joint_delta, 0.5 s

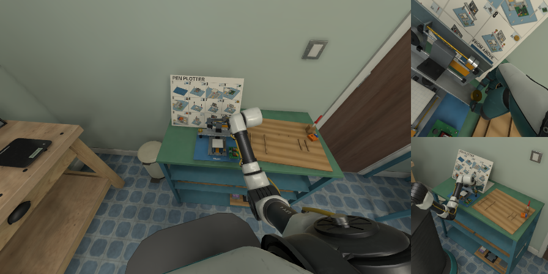R joints 23 12 94 2 -81 15, 550 -330 77, -1 0 -100, 96 -28 -1, 14, tips 16 28 124, 15 68 125, 6 46 81, -10 41 72, -21 39 64. Torso joints 358. Base. Head -15 48. Camera 82 -24 655, 62 -17 -76, -26 -97 1

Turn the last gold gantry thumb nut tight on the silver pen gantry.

R500500500500500500489t485509500i516492500m500500500r500500499l500500500 B500500500
